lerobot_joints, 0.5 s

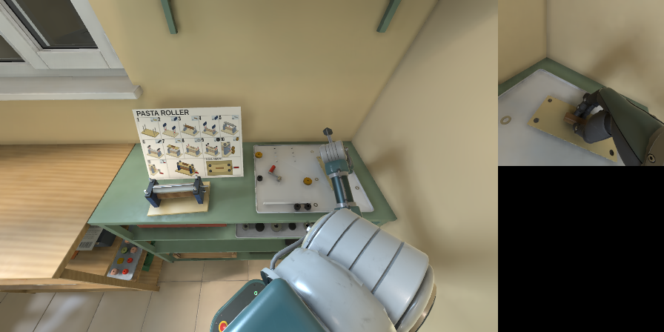R joints -15 28 49 104 -5 -93 88, 240 -651 30, 25 -17 -95, -58 -82 0, 9, tips 15 35 124, 24 58 125, 7 59 125, -10 40 60, -21 39 54. Torso joints 721. Base. Head -39 50. Camera 111 -54 618, 50 -40 -77, -63 -78 0
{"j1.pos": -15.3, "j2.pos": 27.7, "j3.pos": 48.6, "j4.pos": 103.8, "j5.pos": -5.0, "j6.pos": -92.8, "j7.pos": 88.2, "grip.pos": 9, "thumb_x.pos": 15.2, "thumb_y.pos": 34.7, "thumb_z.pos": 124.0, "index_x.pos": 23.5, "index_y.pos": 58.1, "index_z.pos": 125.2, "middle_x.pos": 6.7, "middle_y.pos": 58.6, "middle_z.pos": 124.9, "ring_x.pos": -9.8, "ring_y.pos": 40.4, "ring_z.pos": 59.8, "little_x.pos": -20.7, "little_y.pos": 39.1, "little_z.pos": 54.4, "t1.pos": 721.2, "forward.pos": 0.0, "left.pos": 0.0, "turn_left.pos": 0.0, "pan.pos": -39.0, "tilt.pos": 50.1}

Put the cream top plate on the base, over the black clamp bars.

{"j1.pos": -15.4, "j2.pos": 28.9, "j3.pos": 49.1, "j4.pos": 106.1, "j5.pos": -4.4, "j6.pos": -95.5, "j7.pos": 87.2, "grip.pos": 0, "thumb_x.pos": 18.2, "thumb_y.pos": 56.7, "thumb_z.pos": 116.0, "index_x.pos": 21.5, "index_y.pos": 47.8, "index_z.pos": 121.3, "middle_x.pos": 5.9, "middle_y.pos": 48.8, "middle_z.pos": 120.5, "ring_x.pos": -9.8, "ring_y.pos": 41.4, "ring_z.pos": 56.9, "little_x.pos": -21.1, "little_y.pos": 40.1, "little_z.pos": 51.8, "t1.pos": 721.6, "forward.pos": 0.0, "left.pos": 0.1, "turn_left.pos": 0.0, "pan.pos": -38.9, "tilt.pos": 50.1}
